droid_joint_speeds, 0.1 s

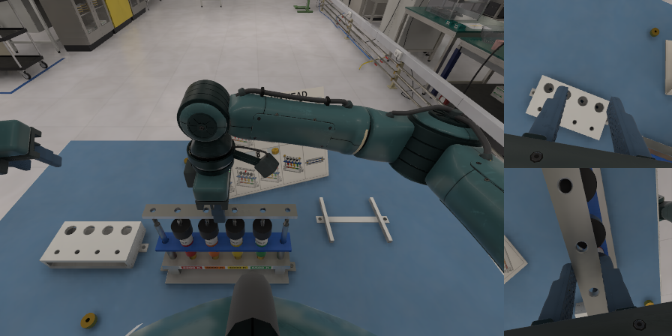R joints 81 5 -81 97 82 -98 0, 375 60 241, 0 1 -100, -100 0 0, 27. L joints 100 89 -94 124 72 -73 -133, 435 400 305, 50 8 -86, 17 -99 0, 44. Torso joints 478. Base. Head 0 45. Camera 111 0 609, 71 0 -70, 0 -100 0

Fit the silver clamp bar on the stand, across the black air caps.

[-0.03, -0.01, -0.02, 0.04, -0.02, 0.01, 0.05, 1.00, 0.00, 0.01, 0.00, 0.00, 0.00, 0.00, 0.00, 0.60, 0.000, 0.000, 0.000, 0.00, 0.00, 0.00]
